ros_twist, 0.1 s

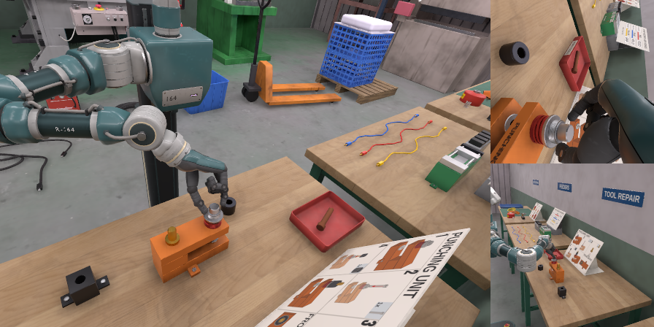R 492 -86 151, 57 -1 -82, -1 100 -2, 20, tips 15 22 124, 16 70 125, 7 44 68, -10 41 59, -21 39 54. Base. Camera 832 -311 593, -60 52 -61, 57 81 14

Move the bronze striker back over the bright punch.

twist: {linear: {x: 0.000, y: 0.000, z: 0.000}, angular: {x: 0.00, y: 0.00, z: 0.00}}
gripper: {position: 0.020}
thumb: {thumb_x: 0.000, thumb_y: 0.000, thumb_z: 0.000}
index: {index_x: 0.000, index_y: 0.000, index_z: 0.000}
middle: {middle_x: 0.000, middle_y: -0.005, middle_z: 0.025}
ring: {ring_x: 0.000, ring_y: 0.000, ring_z: 0.000}
little: {little_x: 0.000, little_y: 0.000, little_z: 0.000}
cmd_vel: {linear: {x: 0.000, y: 0.000}, angular: {z: 0.00}}
